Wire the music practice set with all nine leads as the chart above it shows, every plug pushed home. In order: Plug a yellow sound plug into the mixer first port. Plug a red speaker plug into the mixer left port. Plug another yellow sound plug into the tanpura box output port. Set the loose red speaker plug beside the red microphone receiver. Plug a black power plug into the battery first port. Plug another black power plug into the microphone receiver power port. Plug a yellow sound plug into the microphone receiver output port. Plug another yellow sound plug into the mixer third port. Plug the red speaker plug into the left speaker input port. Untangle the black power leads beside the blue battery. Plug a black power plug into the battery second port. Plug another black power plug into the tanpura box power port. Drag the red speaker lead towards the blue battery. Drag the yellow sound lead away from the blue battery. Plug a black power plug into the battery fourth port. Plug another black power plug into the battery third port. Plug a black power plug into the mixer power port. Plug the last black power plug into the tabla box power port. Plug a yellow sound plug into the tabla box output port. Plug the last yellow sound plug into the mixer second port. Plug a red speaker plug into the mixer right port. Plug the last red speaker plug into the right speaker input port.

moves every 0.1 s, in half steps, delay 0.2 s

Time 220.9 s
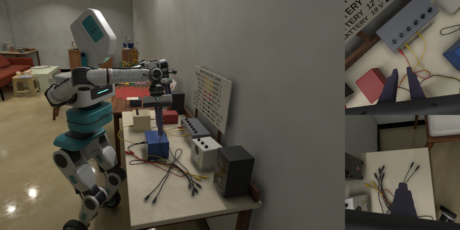C521 R489606469514594469401512492000e407547470 L498617616525597491465500406023e443567685

R524434610499462488500e501472534
R522440614501460488500e501476532
R521444619503460488500e503480532
R519450621503460488500e505482534
R513460625503458488500e505486530
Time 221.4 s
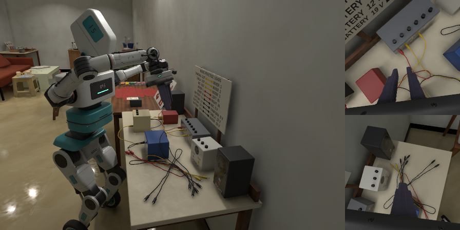C521 R496586499535591477413522456000e407538480 L498617616525596491466500406023e443567685

R504470630505458486500e504490524
R496480633507458487500e504496518
R488494634509460487500e507502513
R482506632509460489500e509506509
R473520629509460491500e511510507
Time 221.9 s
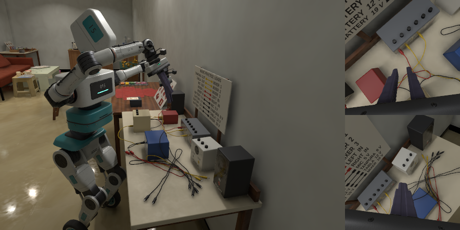C521 R498576534551586497440533428000e409535488 L498617616525596491466500406023e443567685

R465530624509460491500
R452544615508460495500
R441556602504460500500
R429572579497462506500e516522503
R418586551489464511500e514520503
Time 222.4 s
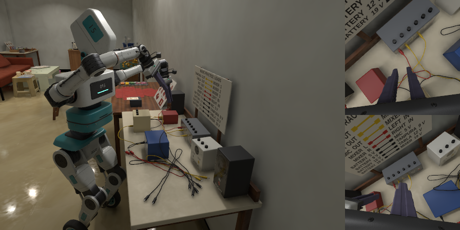C521 R490582569554581523473543414000e413538491 L498617616525596491466500406023e443567685

R413596520483468514500e512520497
R413600492477472516500e509518493
R415600471475474516500e507518491
R420600459473476514500
R427598446473478514500
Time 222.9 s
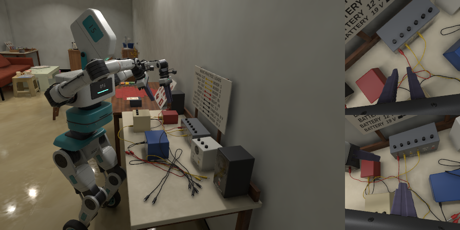C521 R468606580537589528499530405000e416543491 L498617616525596491466500406023e443567685

R432596438475480512500
R438592431475480512500
R446584431477482512500e500516482
R461562443483488508500
R477538462490492505500
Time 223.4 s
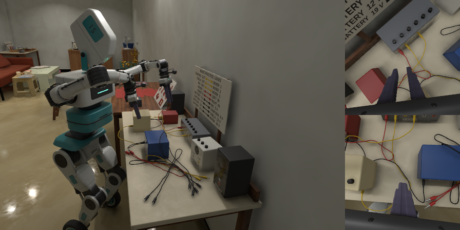C521 R448633565522597512518508402000e418550486 L498617616525596491466500406023e443567685

R490518481
R497506494498500502500
hold
hold
hold
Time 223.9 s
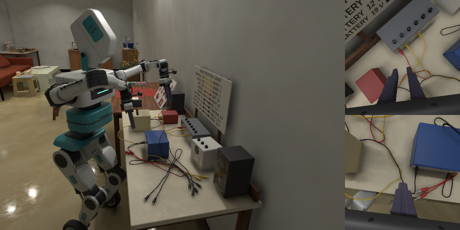C521 R442642556517598505524501403000e417552483 L498617616525596491466500406023e443567685

hold
R508502477500512498523
R516506450500528498500
R527510417500544498500
R535514393500558498500
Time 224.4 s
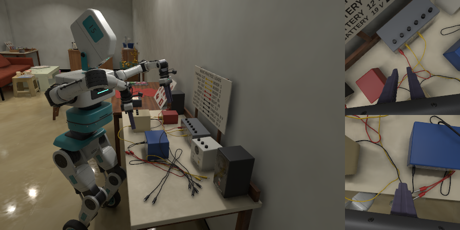C521 R443643551518598503514500401000e416552480 L498617616525596491466500406023e443567685

R538516380500566498500e460500439
R537516376500568498500e461502447
R537514374498570498500e464506453
R537516374498570498500e468512459
R537516374496568498500e473514464
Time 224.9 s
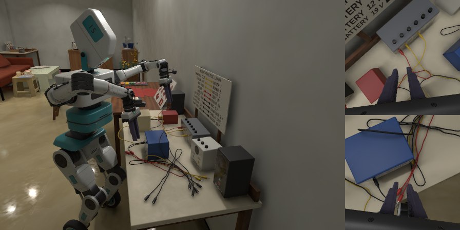C521 R452647522518598493460501408023e407553467 L498617616525596491466500406023e443567685

R535516374496568498500e477512472
R535516374496570496500
R535516374496570498500
R535516376496568498500
R535516376496568498500
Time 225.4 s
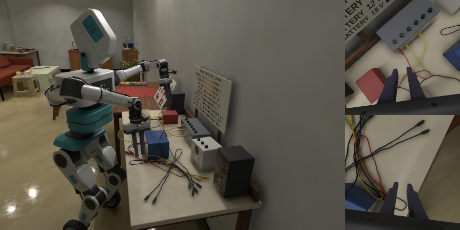C521 R462651487510598481412500453023e400557457 L498617616525596491466500406023e443567685

R535514378496568498500
R534514381496566498500
R532514387496564498500
R531514397496558500500
R525510423496544500500
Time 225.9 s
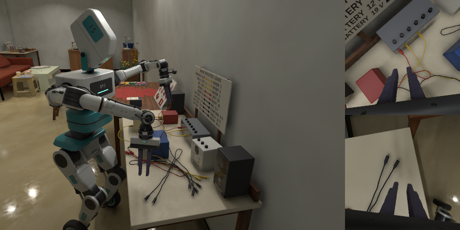C521 R471656453496597476401499516023e403565456 L498617616525596491466500406023e443567685

R518506450498528498500
R510502477498512498500
hold
hold
R502500500
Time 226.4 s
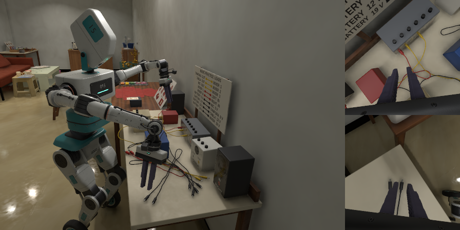C521 R475658438488597477411499545023e411575462 L498617616525596491466500406023e443567685

hold
R500502500
R500518502500502500500
R502536504
R503550506
R503554506
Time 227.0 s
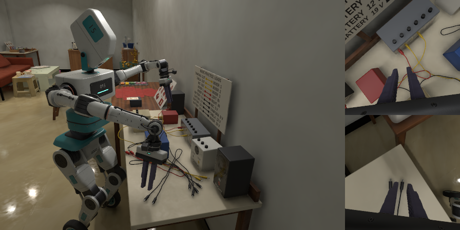C521 R475659438488597477411500546023e411576462 L498617616525596491466500406023e443567685

R502548504
R502536502
R500518500
hold
R500500500
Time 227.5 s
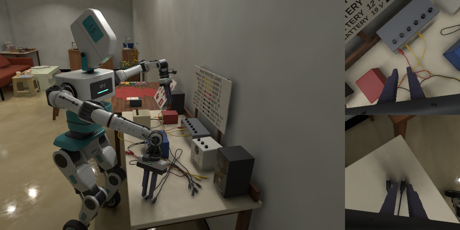C521 R476672439488597477411500546023e413584465 L498617616525596491466500406023e443567685

hold
R500500500500500500477
hold
hold
hold
hold
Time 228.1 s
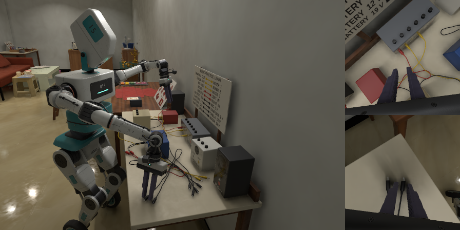C521 R476673439488597477411500546022e413584464 L498617616525596491466500406023e443567685

hold
R500498500
R500476502500498500500
R503448506
R508418517498490498500e489440491
R515396531496482498500
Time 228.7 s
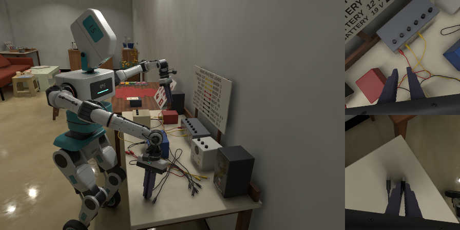C521 R476669439488597477411500545010e413583464 L498617616525596491466500406023e443567685

R518386543496478498500
R520388548496476496500
R523388550496472496500
R525388554496472496500e494438521
R527390556496472496500e497440528
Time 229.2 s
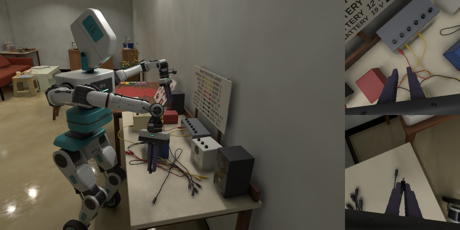C521 R481640449497596471404505527010e409565463 L498617616525596491466500406023e443567685

R525392556498472496500e496448526
R525396554497472494500e496454524
R523402550497474494500e496458526
R517426539498480496500
R512452523498488498500
